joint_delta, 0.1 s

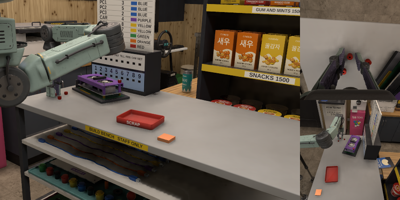R joints 9 106 -90 105 106 -86 -6, 571 346 20, 0 1 -100, 98 20 0, 28. Torso joints 618. Base. Camera -123 -876 400, 69 66 -29, 70 -72 4

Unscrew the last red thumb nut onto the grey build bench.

R503529528486533478670500 B500500500
